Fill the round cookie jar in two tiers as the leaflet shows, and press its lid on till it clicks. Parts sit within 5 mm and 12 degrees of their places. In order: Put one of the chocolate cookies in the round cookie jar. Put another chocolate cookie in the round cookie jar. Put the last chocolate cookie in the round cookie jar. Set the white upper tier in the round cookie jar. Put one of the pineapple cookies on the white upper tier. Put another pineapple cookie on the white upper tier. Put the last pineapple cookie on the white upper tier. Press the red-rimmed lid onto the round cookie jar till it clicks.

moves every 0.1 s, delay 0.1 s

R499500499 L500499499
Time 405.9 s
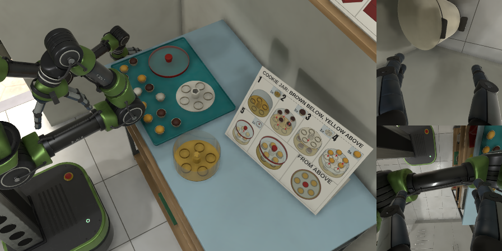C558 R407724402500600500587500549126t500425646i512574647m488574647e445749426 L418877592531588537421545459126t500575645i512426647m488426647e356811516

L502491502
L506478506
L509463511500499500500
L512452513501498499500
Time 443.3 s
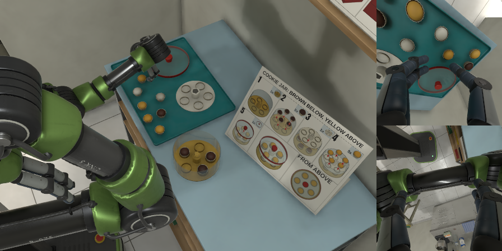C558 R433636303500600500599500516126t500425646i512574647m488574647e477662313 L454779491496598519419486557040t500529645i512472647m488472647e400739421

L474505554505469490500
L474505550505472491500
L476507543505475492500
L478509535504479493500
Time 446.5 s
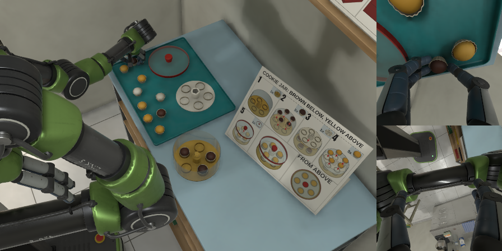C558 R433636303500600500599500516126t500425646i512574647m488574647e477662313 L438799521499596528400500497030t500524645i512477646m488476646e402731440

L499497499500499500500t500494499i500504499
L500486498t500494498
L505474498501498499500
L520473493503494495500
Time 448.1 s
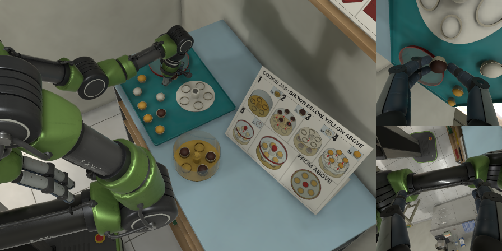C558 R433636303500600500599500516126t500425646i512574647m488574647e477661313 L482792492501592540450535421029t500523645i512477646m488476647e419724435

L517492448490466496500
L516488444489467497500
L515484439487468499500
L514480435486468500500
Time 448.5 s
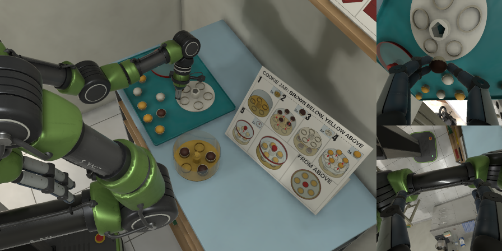C558 R433636303500600500599500516126t500425646i512574647m488574647e477661313 L488789474491596528487526404029t500523645i512477646m488476647e421724431

L513476431486469501500
L511476428487472502500
L508478426488474503500
L506481425489476504500
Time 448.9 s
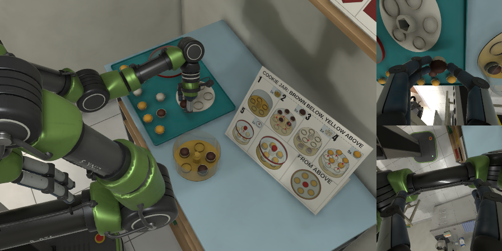C558 R433636303500600500599500516126t500425646i512574647m488574647e477661313 L493782449483598508522511403029t500523645i512477646m488476647e421727425

L503485424491477504500
L501488423493479504500
L499492424494480504500
L497495428495481503500
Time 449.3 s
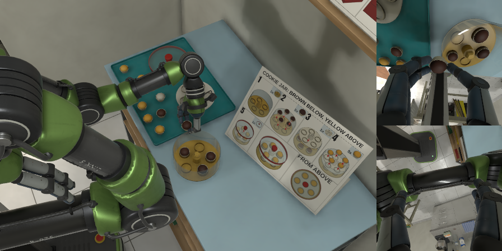C558 R433636303500600500599500516126t500425646i512574647m488574647e477662313 L495777423479597493547504412029t500523645i512477646m488476647e418732416

L496498436495483502500
L496502450496487501500
L496506464497491501500
L497506479
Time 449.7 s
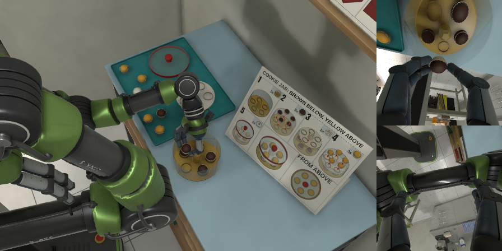C558 R433636303500600500599500516126t500425646i512574647m488574647e477662313 L495777402478596484563501422029t500523645i512477646m488476647e412736408

L498503490499498500500
hold
hold
hold
hold
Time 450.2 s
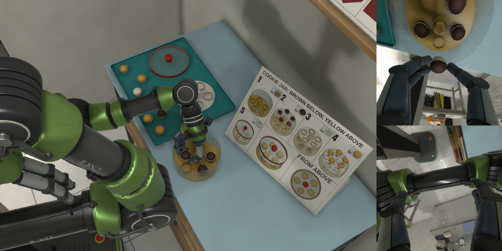C558 R433636303500600500599500516126t500425646i512574647m488574647e477662313 L494778398478596482565500424029t500523645i512477646m488476647e410737406

Lt500496499i500505499m500507498
L499500501
hold
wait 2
L499513500
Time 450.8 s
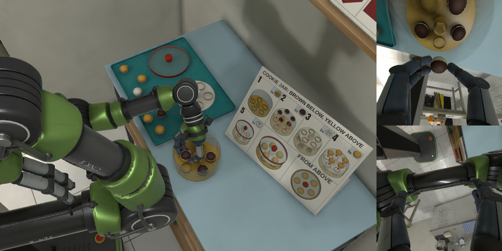C558 R433636303500600500599500516126t500425646i512574647m488574647e477662313 L494778398478596482565500424030t500524645i512478646m488477646e410737406

L499527501
L499538501500499500500
L499539501
L499534500
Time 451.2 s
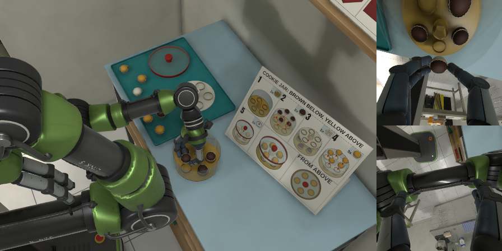C558 R433636303500600500599500516126t500425646i512574647m488574647e477662313 L494786398478596482565500424030t500524645i512478646m488477646e410738406

L499528500
L499520499
L499513499t500496499i500503499m500504499
L499507500t500499500i500501500m500501500
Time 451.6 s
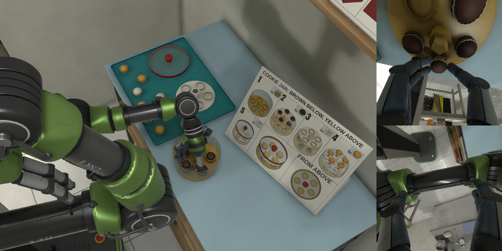C558 R433636303500600500599500516126t500425646i512574647m488574647e477662313 L494796398478596482566500424030t500524645i512478646m488477646e410738406

L499504500t500501500i500499500m500499500
Lt500502500i500498500m500498500
Lt500503500i500496500m500497500
Lm500497500
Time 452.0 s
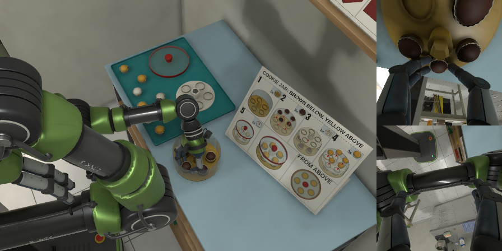C558 R433636303500600500599500516126t500425646i512574647m488574647e477662313 L494799398478596482566500425033t500526645i512477647m488475647e410738406

Li500497500
Li500498500
L499497500t500501500
L499486500
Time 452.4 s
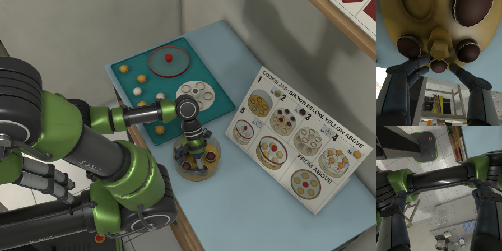C558 R433636303500600500599500516126t500425646i512574647m488574647e477662313 L494799398479596482566500425038t500528645i512473647m488473647e410738406

L499472500
L498456500
L497447503
L491449518503499497500
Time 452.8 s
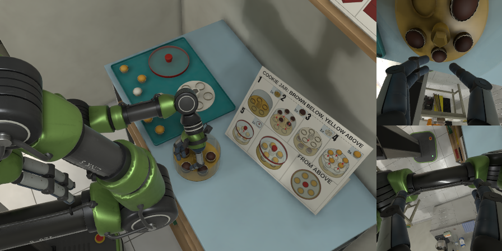C558 R433636303500600500599500516126t500425646i512574647m488574647e477662313 L494788398479596482566500425039t500529645i512473647m488472647e409738406

L483460536506497493500
L475479552510494489500
L470496562513492486500
L468506566515491485500
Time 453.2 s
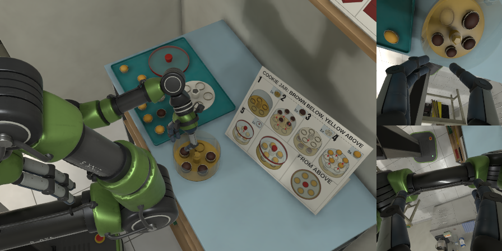C558 R433636303500600500599500516126t500425646i512574647m488574647e477662313 L489776411489599489569499428039t500529645i512473647m488472647e403740408

L468509568517491485500
L469511567518491485500
L470513565518491486500
L473516559516492488500
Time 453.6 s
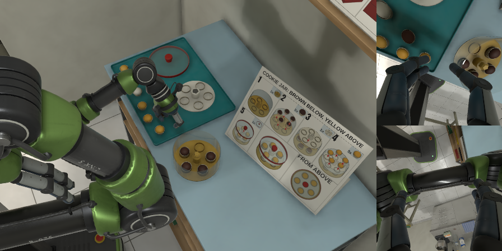C558 R433636303500600500599500516126t500425646i512574647m488574647e477662313 L478780435507599508577499436039t500529645i512473647m488472647e387745407

L476518552513494491500
L483521539508496494500
L488522526
L494516513502499499500
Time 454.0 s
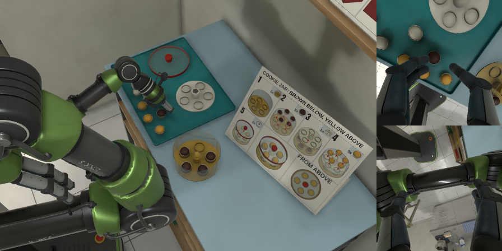C558 R433636303500600500599500516126t500425646i512574647m488574647e477662313 L471786452516596522581500441039t500529645i512473647m488472647e377747404

hold
hold
L499500499
hold
hold
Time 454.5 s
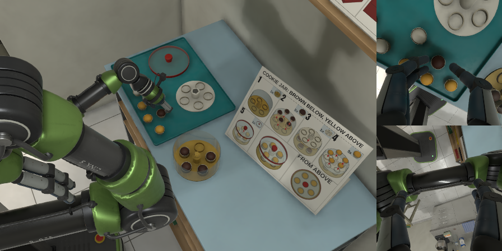C558 R433636303500600500599500516126t500425646i512574647m488574647e477662313 L470789455517596523581500442039t500529645i512473647m488472647e376747404

hold
L499509500
L499519500
L498524500
L499521500
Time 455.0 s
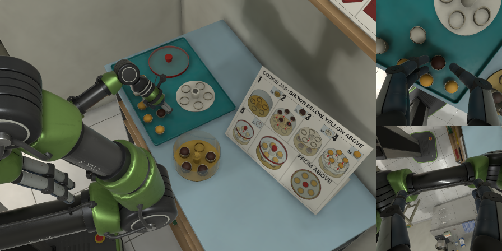C558 R433636303500600500599500516126t500425646i512574647m488574647e477662313 L470792455516596523581500442039t500529645i512473647m488472647e375747403

L499515499
L499510499t500496500i500504500m500505500
L499505499i500505500
Lt500496500i500505500m500505500
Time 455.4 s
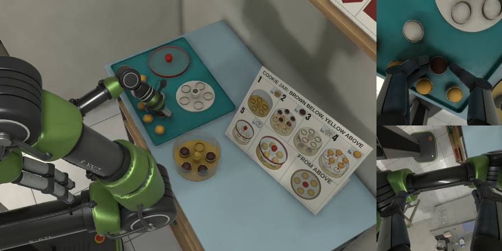C558 R433636303500600500599500516126t500425646i512574647m488574647e477662313 L470799455516596523581500442038t500528645i512473647m488473647e375747403

L499501500t500496500i500504500m500504500
Lt500498499i500502499m500502499
Lt500494498i500504498m500504498
hold
Li500505499m500505499
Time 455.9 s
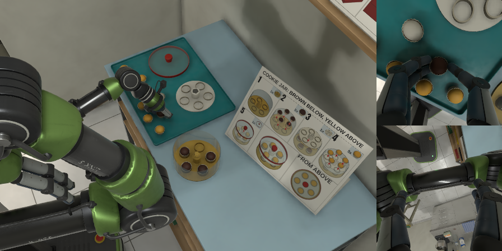C558 R433636303500600500599500516126t500425646i512574647m488574647e477662313 L470799455516596523581500442030t500524645i512477646m488477646e375747403

hold
hold
L499488499
L500475498
L505461495500499499500t500496499i500504499m500503499
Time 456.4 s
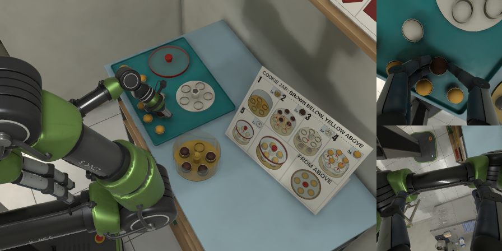C558 R433636303500600500599500516126t500425646i512574647m488574647e477662313 L470799455516596523581500442030t500524645i512477646m488478646e375747403

L510455488500496500500t500497500i500503500m500502500
L523461475500491500500
L535470462500486500500i500503499
L543479454500483500500
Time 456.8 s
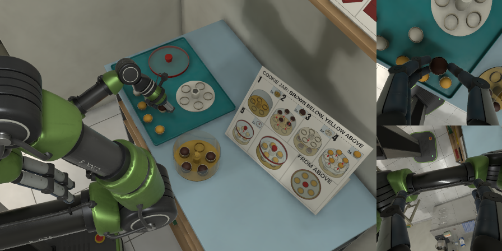C558 R433636303500600500599500516126t500425646i512574647m488574647e477662313 L473785451516596524584500445030t500524645i512476647m488477646e377747404

L547481450500482499500
L547484450500481499500
L546485450500482499500
L542489454500484499500
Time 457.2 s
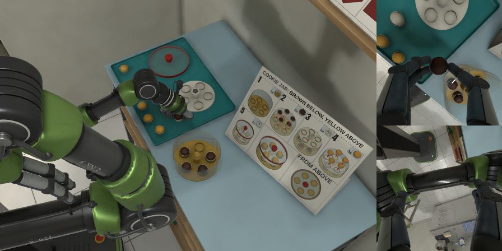C558 R433636303500600500599500516126t500425646i512574647m488574647e477662313 L489779435510596527593500464030t500524645i512477646m488477647e386746404

L537493459500488499500
L528500469500492499500
L519505478
L510506488
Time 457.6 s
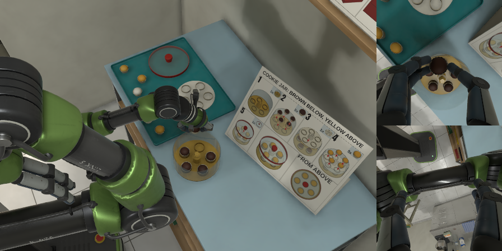C558 R433636303500600500599500516126t500425646i512574647m488574647e477662313 L503776421506596528598500479030t500524645i512477646m488477647e398743401

hold
L500501499
hold
hold
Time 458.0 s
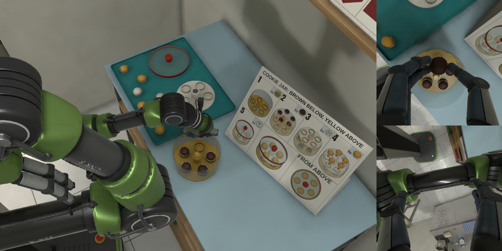C558 R433636303500600500599500516126t500425646i512574647m488574647e477662313 L506778418506596528598500481030t500524645i512477646m488477647e401742400

L499514500
L499528501
L498539501
L499539501
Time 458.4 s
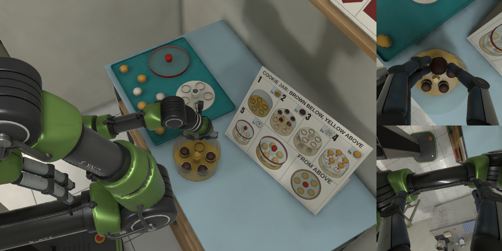C558 R433636303500600500599500516126t500425646i512574647m488574647e477662313 L506784418506596528598500481030t500524645i512477646m488477647e400742400

L499534500
L499528499
L499520499
L499514500t500497499
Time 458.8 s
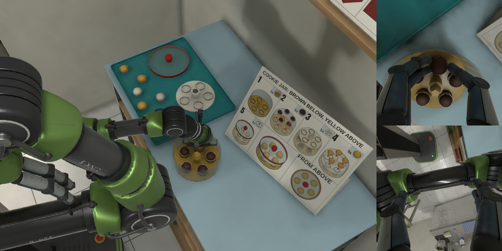C558 R433636303500600500599500516126t500425646i512574647m488574647e477662313 L506796418506596528598500481030t500524645i512477646m488477647e399743400

L499507500t500499500i500501500m500501500
L499504500t500501500i500499500m500499500
Lt500502500i500498500m500498500
Lt500504500i500496500m500496500
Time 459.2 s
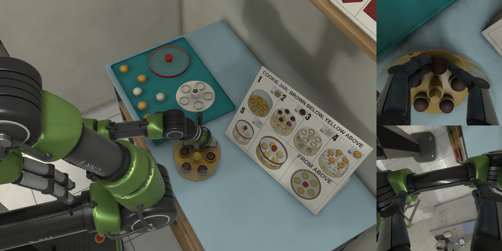C558 R433636303500600500599500516126t500425646i512574647m488574647e477662313 L506799418506596528598500481032t500526645i512476647m488477647e399743400

hold
Lt500502500i500498500m500497500
hold
hold
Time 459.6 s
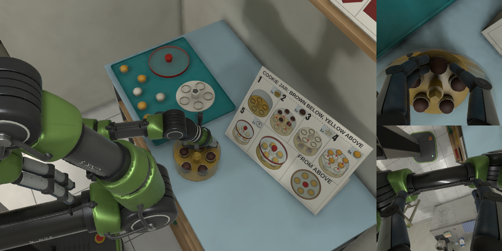C558 R433636303500600500599500516126t500425646i512574647m488574647e477662313 L506799418506596528598500481039t500529645i512473647m488473647e399743400

L499489500
L499476500
L499458500
L498446500
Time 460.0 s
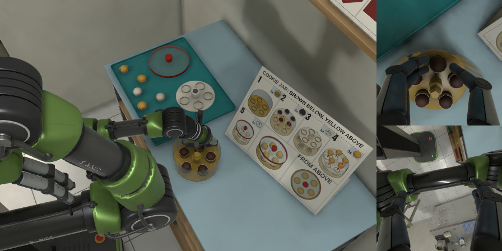C558 R433636303500600500599500516126t500425646i512574647m488574647e477662313 L506794418506596528598499481039t500529645i512473647m488472647e399743400

L498440510499502501500
L498442524497504501500t500502500i500498500m500498500
L498458544495508502500
L497480562492513503500t500502500i500498500m500498500
